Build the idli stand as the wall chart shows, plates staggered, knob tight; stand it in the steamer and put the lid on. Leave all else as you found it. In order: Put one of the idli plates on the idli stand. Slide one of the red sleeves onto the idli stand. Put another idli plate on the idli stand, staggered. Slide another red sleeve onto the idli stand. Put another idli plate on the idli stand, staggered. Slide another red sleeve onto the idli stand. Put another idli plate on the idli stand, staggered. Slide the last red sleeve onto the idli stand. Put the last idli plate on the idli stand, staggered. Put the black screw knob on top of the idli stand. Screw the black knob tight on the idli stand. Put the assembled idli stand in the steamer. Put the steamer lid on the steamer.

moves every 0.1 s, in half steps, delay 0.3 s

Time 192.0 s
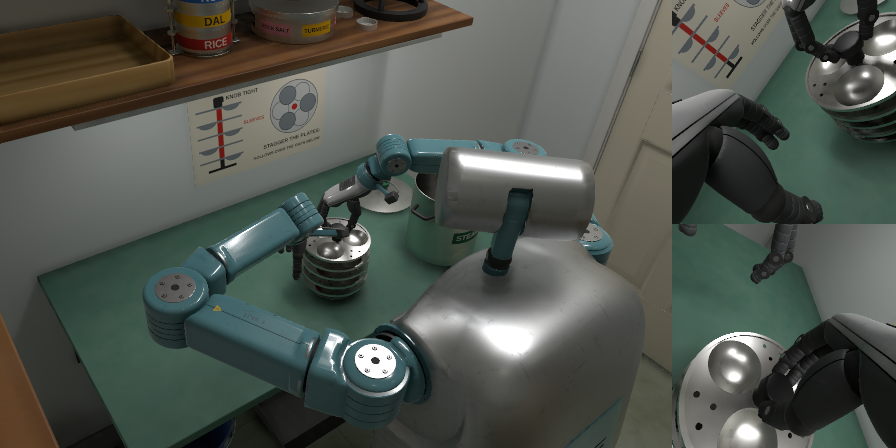C538 R516716524501600500402501522027t515527624i521569625m504569625e611671531 L491713492500600500531500405070t515495624i521411626m504411625e454666410

R499506503501618497500t501513497i500490498m500496499
R499506503502610499500t501509498i500493498m500498499
R501504502502568499500t500503500i499498500m500499500
R502502503502514499500t501500500i499501500m500501500
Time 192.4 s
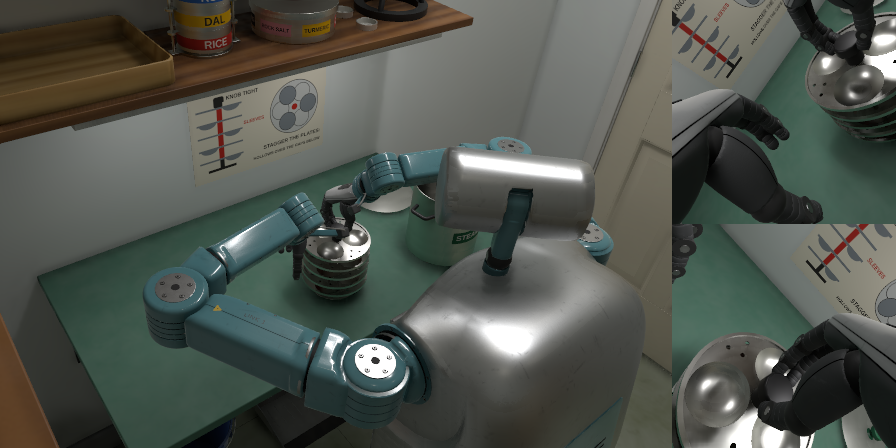C538 R516716524500600499448501585027t515526624i522569625m504569625e598671529 L491713492500600500531500405070t515495624i521411626m504411625e454666410

R501502502501450497500t501499500i499502500m500502500
R503502501501404497500t501499500i500503500m500503500e577496525
R504500500500386500500t500499500i500503500m500503500
R503498501500384500500t499498499i500503500
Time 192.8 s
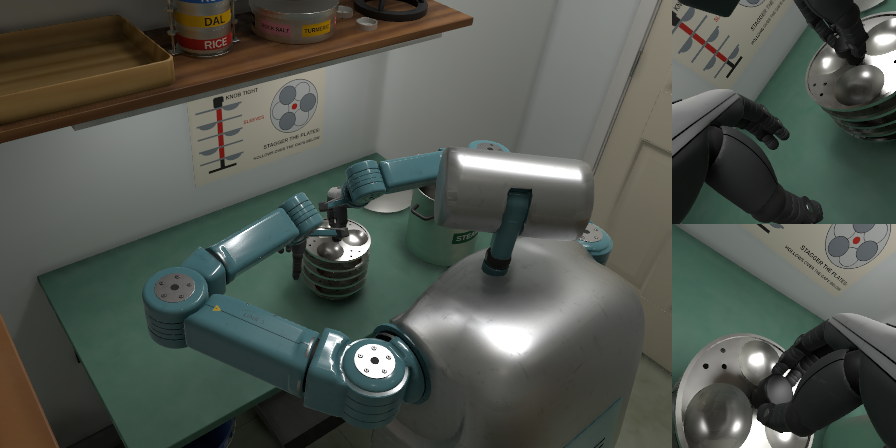C538 R515716524500600499460501592031t516524625i521570625m504570625e595671528 L491713492500600500531500405070t515495624i521411626m504411625e454666410

R503500501500392500500e553496508
R501500502500402500500t500498500m500501500
R501498502499406503500
R501500502498408501500
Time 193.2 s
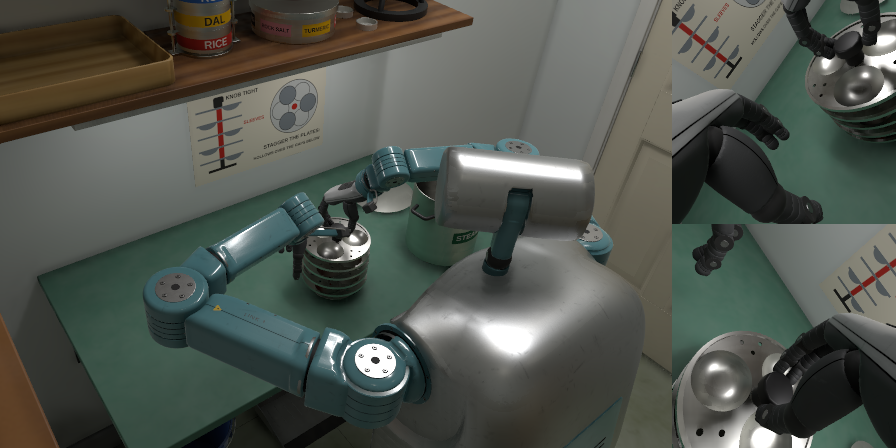C538 R516716524502600500406502533036t515522624i521573625m504572625e610671531 L491713492500600500531500405070t515495624i521411626m504411625e454666410

R499500503500408500500t500501500i500498500m500499500
R498500501500400500500t500505500i500495500m500496500e439530487
R500500500500392500500
R502502499500420500500t500501500i500499500m500499500
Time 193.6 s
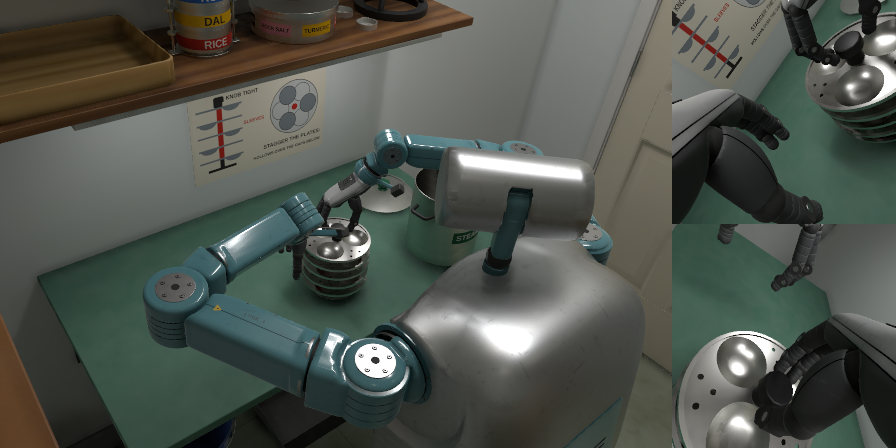C538 R516716525501600500406501465037t515521624i521573625m504573625e608674531 L491713492500600500531500405070t515495624i521411626m504411625e454666410

R502500499501466502500t500509498i500493498m500499499
R501502502503524501500t502523493i500486496m501494498
R499504503502576499500t503534487i499478493m501490497
R500504500500598500500t504531488
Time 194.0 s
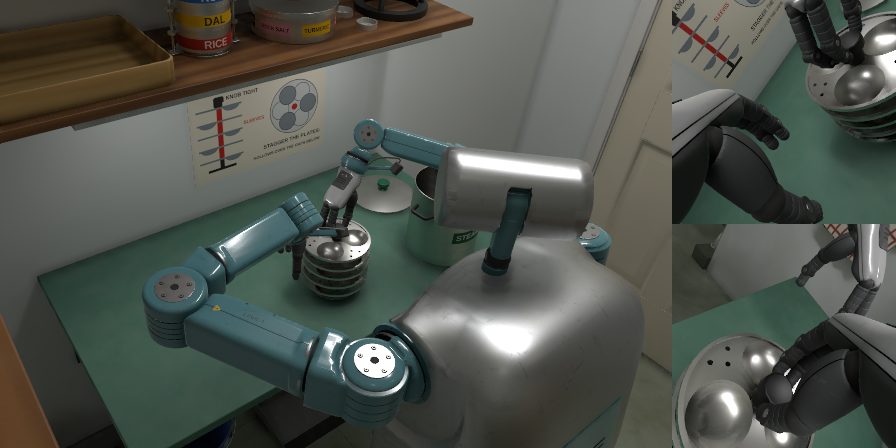C538 R516716525500600500438500421031t515524624i521570625m504570625e596677527 L491713492500600500531500405070t515495624i521411626m504411625e454666410

R500504500498598501500t503531488i499477493m500489497
R498506501500594500500t503527490i499480494m500490497e542474508
R498506501500592500500t503524492i499482495m500491498
R498506501500590500500t503520494i498486496m500494498e501474502
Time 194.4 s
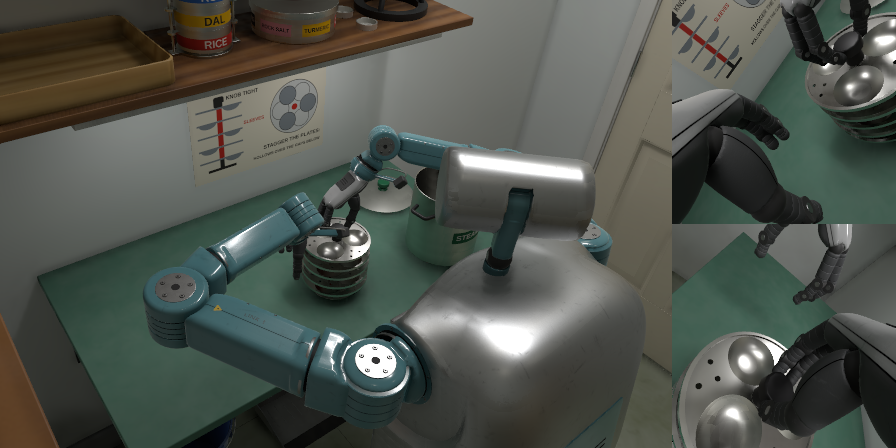C538 R516716524501600500404501473026t515528624i522569625m504569624e609677531 L491713492500600500531500405070t515495624i521411626m504411625e454666410

R498506501500592500500t502515496i499490497m500496499
R498506501500602500500t502511497i499492498m500497499
R499506503500612500500t502508499i499494499m501498500
R498506504502618499500e411494477
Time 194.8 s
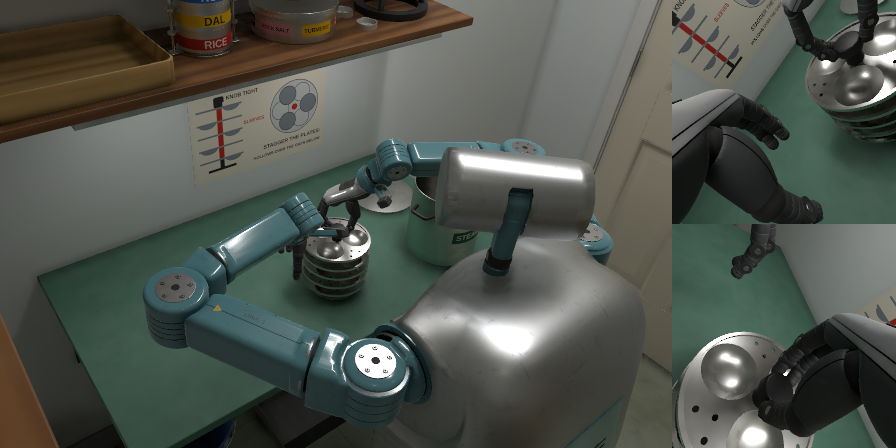C538 R516716524501600499408501539027t515527624i522569625m504568625e610671531 L491713492500600500531500405070t515495624i521411626m504411625e454666410

R499504503501610497500t501508499i499495499m500498500
R501504502502566499500t500503499i500499500m499500500
R501502502502512499500t500500499i500501500m499501500
R501500502501450497500i500502500m500502500
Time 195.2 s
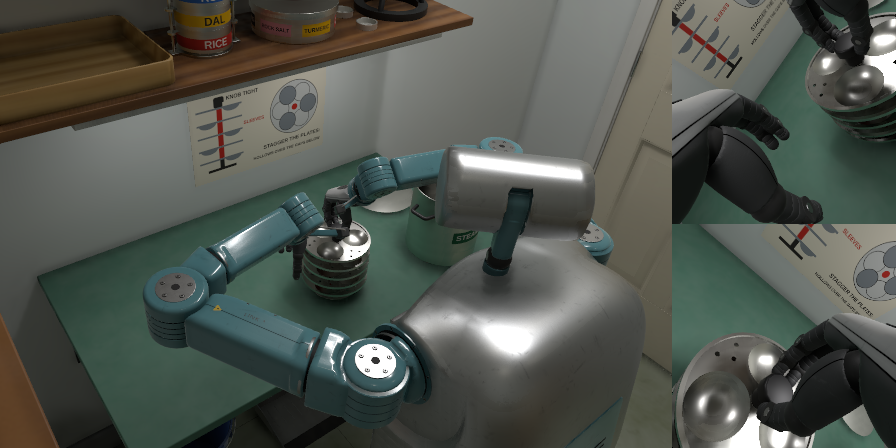C538 R516716525500600499466501594028t515525624i521568625m504569625e594670527 L491713491500600500531500405070t515495624i521411626m504411625e454666410

R503500501501404497500t500499500i500502500m500502500e577496525
R504500500500386500500t500498500i500503500m500503500
R503500501500384500500
R500500500500392500500e553496508
